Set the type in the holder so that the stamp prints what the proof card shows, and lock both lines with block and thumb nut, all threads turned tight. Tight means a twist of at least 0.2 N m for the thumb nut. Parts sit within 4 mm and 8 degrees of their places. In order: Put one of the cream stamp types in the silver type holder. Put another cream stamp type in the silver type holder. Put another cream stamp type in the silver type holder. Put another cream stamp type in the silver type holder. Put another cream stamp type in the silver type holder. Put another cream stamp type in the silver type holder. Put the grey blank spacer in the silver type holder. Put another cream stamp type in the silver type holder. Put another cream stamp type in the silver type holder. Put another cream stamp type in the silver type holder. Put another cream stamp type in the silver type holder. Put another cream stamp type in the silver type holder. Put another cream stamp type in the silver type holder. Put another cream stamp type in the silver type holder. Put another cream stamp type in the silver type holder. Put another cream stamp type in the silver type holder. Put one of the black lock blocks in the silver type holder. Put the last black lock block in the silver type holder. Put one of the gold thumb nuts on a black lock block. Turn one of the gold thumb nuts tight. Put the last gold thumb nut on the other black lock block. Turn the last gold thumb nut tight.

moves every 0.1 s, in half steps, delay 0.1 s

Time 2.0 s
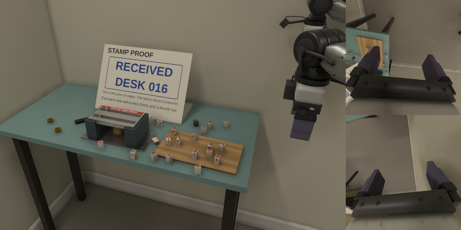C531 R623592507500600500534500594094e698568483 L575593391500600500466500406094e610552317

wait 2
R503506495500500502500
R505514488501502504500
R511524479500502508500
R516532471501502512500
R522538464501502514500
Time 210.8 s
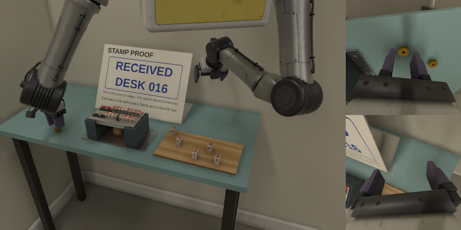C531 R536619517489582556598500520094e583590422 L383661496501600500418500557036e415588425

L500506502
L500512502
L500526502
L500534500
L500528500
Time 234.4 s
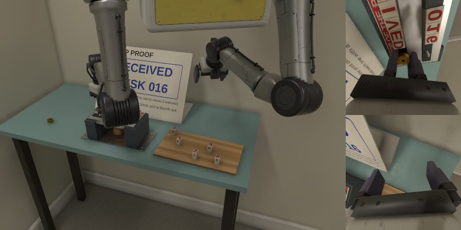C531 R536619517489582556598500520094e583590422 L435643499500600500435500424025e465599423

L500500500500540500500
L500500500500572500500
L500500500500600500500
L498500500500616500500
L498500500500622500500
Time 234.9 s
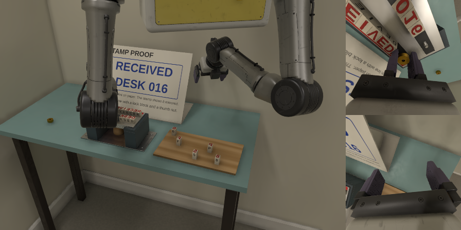C531 R536619517489582556598500520094e583590422 L435643499500600500404500471025e452598419

L498500500500624500500e386470497
L498500500500626500500
L500500500500624500500
L500500500500624502500
L500500500500624502500e405456529
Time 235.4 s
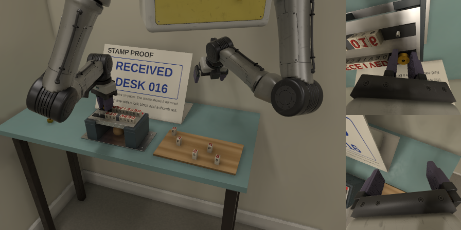C531 R536619517489582556598500520094e583590422 L435643499501600500422500563025e423590419

L500500500500624500500
L500500502500624500500
L500500500500624500500e431456539
L500500500500624500500
L500500500500624500500
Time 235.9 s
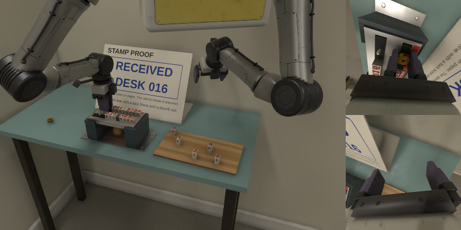C531 R536619517489582556598500520094e583590422 L435643499500600500520500598025e401579427

L500500500500624500500e456464539
L500500502500624500500
L500500502500624500500
L500500502500624500500
L500500500500612500500
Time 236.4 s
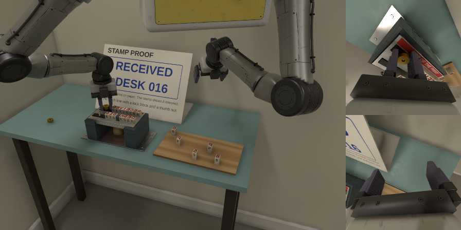C531 R536619517489582556598500520094e583590422 L435643499500600500597500526025e390569437

L500500500500590500500e485484521
L500500500500560500500
hold
hold
L500500500500500500500
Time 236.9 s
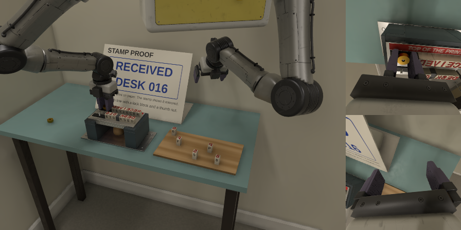C531 R536619517489582556598500520094e583590422 L435643499500600500592500460025e386565442

hold
L500500500500500500510
L500500500500500500508
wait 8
L500492500
L500476500
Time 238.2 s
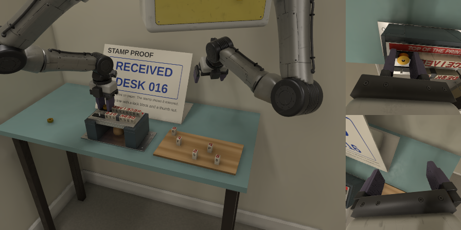C531 R536619517489582556598500520094e583590422 L435643499500600500592500460033e386565442

L498472502500488500500
L498484502500464500500
L500496500500434500500
L502500500500408500500
L502500500500394500500e524526470
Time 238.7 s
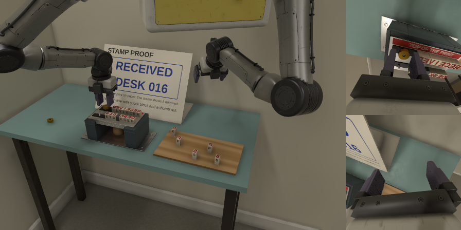C531 R536619517489582556598500520094e583590422 L435639500500600500599500483033e385564441

L500500500500390500500
L500500498500388500500
L500502500500388502500e535534466
L500500500500388502500
L502500500500386500500
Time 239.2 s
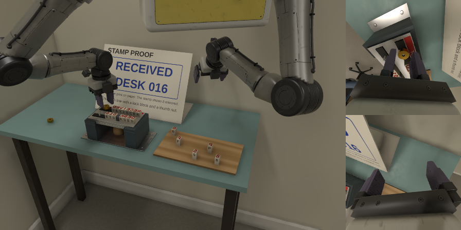C531 R536619517489582556598500520094e583590422 L435639500500600500570500571033e392571433

L500500500500388500500e551540464
L500500500500388500500
L502502500500388500500
L500500500500388500500e572542469
L498500500500388502500
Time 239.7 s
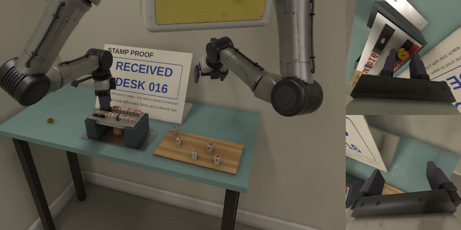C531 R536619517489582556598500520094e583590422 L435639499501600500478500597033e405581424

L500500500500388502500
L502502500500398500500
L500502500500418500500e573532489
L500508500500446500500
L500522500500476500500
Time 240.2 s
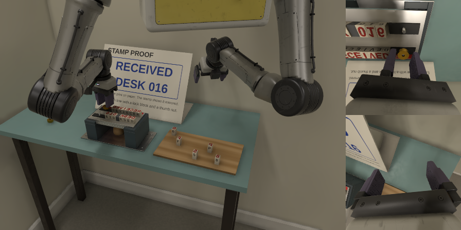C531 R536619517489582556598500520094e583590422 L435639499500600500409500542033e425591418

L500526500500494502482
L498516500
hold
L500500500
hold
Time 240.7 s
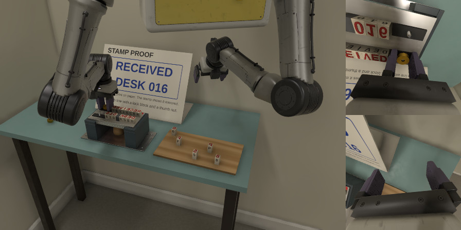C531 R536619517489582556598500520094e583590422 L435643499500600500405500532025e429593418

hold
L500500500500514500500
L500500500500538500500
L500500500500566500500
L500500502500590500500
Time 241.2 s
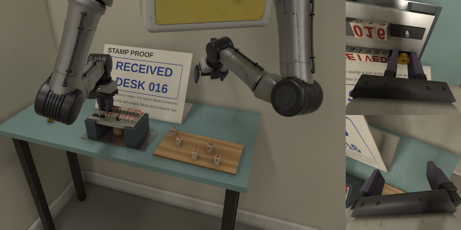C531 R536619517489582556598500520094e583590422 L435643499500600500409500542024e426592418

L500500502500606500500e419462525
L500500500500612500500
L500500500500612500500
L500500500500612500500e435462534
L500500500500612500500
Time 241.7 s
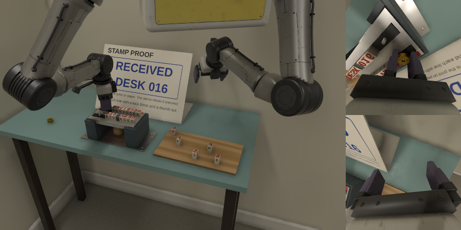C531 R536619517489582556598500520094e583590422 L435643499500600500477500597024e406582424

L500500500500614500500
L500500500500612500500
L500500500500612502500e461468536
L500500500500612502500
L500500500500612500500
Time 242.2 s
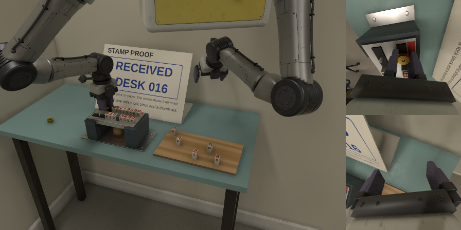C531 R536619517489582556598500520094e583590422 L435643499500600500562500579024e393573433

L500500500498612500500
L500500500500612500500e480476529
L500500500500602500500
L500500500500582500500
L500500500500554500500
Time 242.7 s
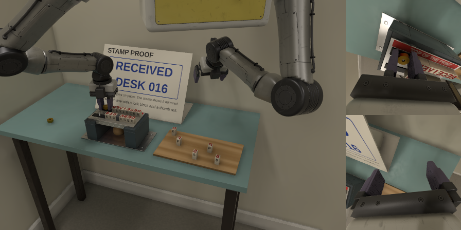C531 R536619517489582556598500520094e583590422 L435643499500600500599500483024e386566441

L500500500500526500500
hold
hold
L500500500500500500510
L500500500500500500508
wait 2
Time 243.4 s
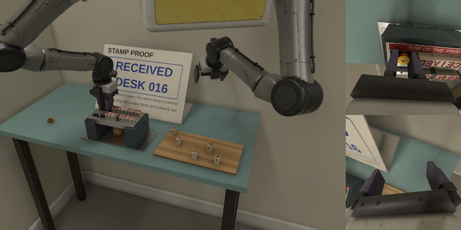C531 R536619517489582556598500520094e583590422 L435643499500600500591500459024e385564443

hold
hold
L500498500
L500484500
L500472500500496500500
L498476500500476500500
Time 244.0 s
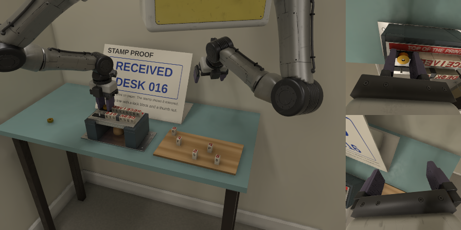C531 R536619517489582556598500520094e583590422 L435643499500600500591500460032e385564443

L498490500500450500500
L502498500500420500500
L502500500500400500500e520526473
L500502500500390500500
L500502498500388500500
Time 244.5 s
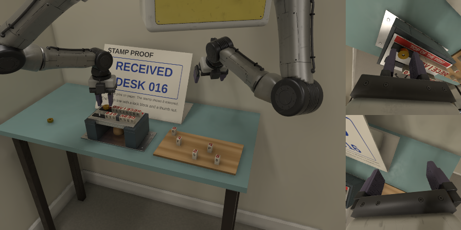C531 R536619517489582556598500520094e583590422 L435638500500600500599500510032e386565440

L500500500500388500500
L500500500500388500500e535534466
L500500500500388500500
L502500500500388500500
L500500500500388502500e551540466
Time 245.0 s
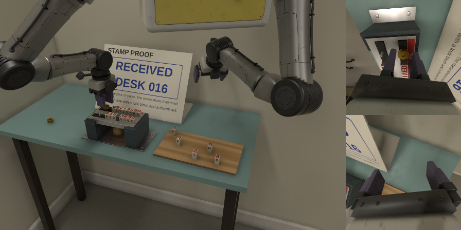C531 R536619517489582556598500520094e583590422 L435639499501600500546500589032e394573431

L500500500500388502500
L502502500500388500500
L500500500500388500500e572542469
L500500500500388500500
L500500500500392500500
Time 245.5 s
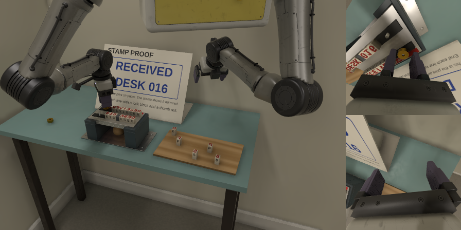C531 R536619517489582556598500520094e583590422 L435639499500600500450500586032e409583422

L500502500500408500500
L500504500498432500500
L500516500500462502500
L500528500500486502482
L500524500
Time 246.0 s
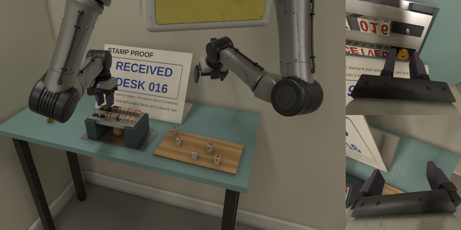C531 R536619517489582556598500520094e583590422 L435639499500600500406501534032e425591418

hold
hold
hold
hold
L500500500500504500500
